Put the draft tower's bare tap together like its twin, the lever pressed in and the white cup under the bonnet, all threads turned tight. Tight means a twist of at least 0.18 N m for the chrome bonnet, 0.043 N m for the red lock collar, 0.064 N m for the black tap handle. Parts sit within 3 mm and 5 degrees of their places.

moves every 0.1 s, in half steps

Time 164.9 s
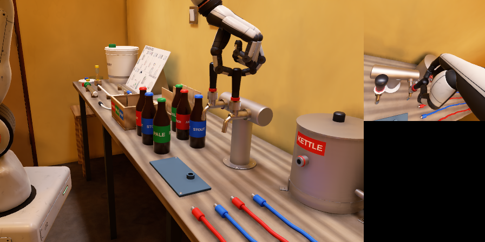C518 R537537479501600502599499490010t523544653i526586655m509564589r486561579l469560572e409471432

R496514500498580503500
R496514500496592502500
R496514500496592502500
R496514500496586502500
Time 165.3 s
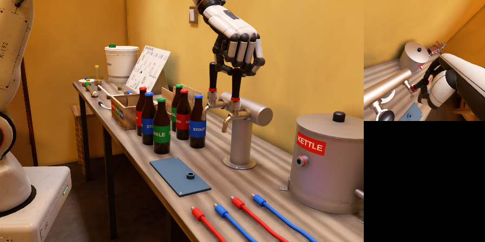C518 R537537479502600502572500431010t522544653i526586655m509564589r486561579l469560572e418475440

R496514500498582503500
R497514501497572505500
R497514501497566505500
R497514501498564506500t506517494i502484493
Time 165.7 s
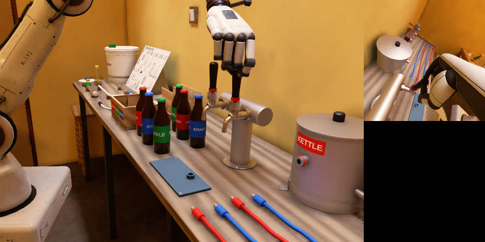C518 R536537479502600501527500404010t522544653i526586655m509564589r486561579l469560572e434485452

R497512501500552504500t504517494
R497506501500528504500
R497500498
R497500498
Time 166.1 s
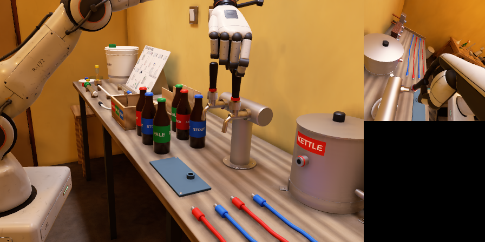C518 R536537479501600500509500400010t522544654i525586655m509564589r486561579l469560572e442493457

hold
hold
R497500498t503511496i502489495
R497498498t501503499i501497499
Rt500499500i500501500
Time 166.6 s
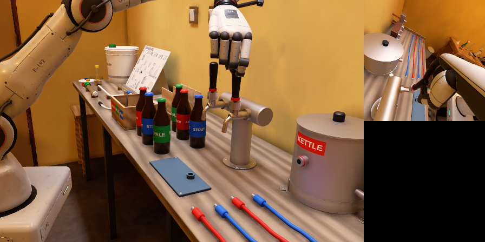C518 R536536479500600500509500400011t522543654i525587656m509564589r486561579l469560572e443494457

R497494498t500499500
R497478498t500498500i499501500
R496456495t500501500i500499500
R488444492501498498500t500497500i500503500
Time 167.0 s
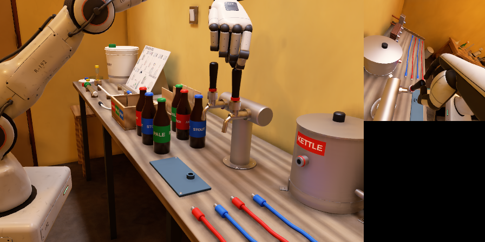C518 R536530479500600500509500400013t522542654i525588656m509564589r486561579l469560572e444495457

R474442488500494500500t500491501i499511500m500498507r500498506l501498505
R455434481500488500500t497486508i497516506m500497510r500498505l500498504
R438432475500484500500t497486516i497517517m500498511r500497509l501497508
R423450468500484500500t500487518i498511518m500500508r500500505l500499505
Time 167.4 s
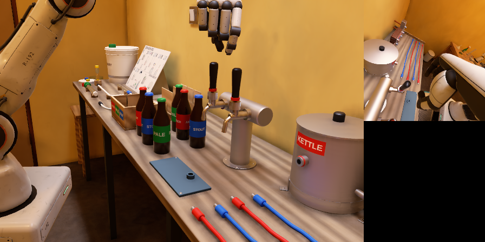C518 R525517475501600500519500402038t519526667i522608670m509561600r486558588l469556579e434486453

R417472466500486500500t503491513i500505511m500501506r500501505l500500504
R428490471499490502500t502495506i500505505r500500503l500500502
R447496478499494502500l501500502
R473500487m500500501r500499502l501500502
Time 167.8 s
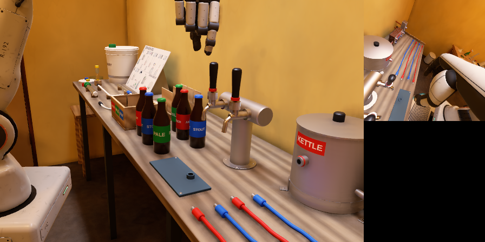C518 R512515470501600501526500403048t521519677i521615678m509562605r486558591l469556582e417475442

R490500494r500499502l501500502
R499502497499500502500
Rr500499501l500499501
hold
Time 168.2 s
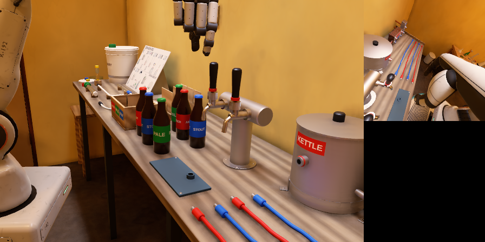C518 R511515470500600500526500403049t521519676i521615678m509562605r486557593l469556584e416474442

hold
hold
Rl501500500
hold
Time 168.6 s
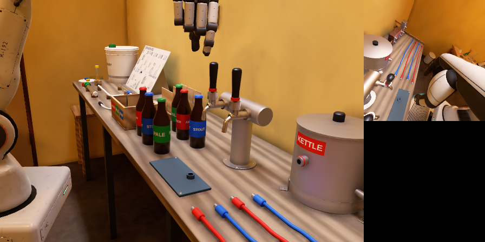C518 R511515470500600500526500403049t521519676i521615678m509562605r486557594l470556584e416474442

hold
hold
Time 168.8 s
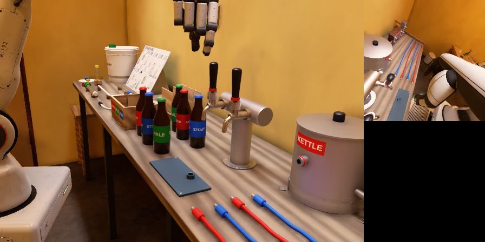C518 R511515470500600500526500403049t521519676i521615678m509562605r486557594l470556584e416474442

hold
hold
hold
hold
R499498497
done
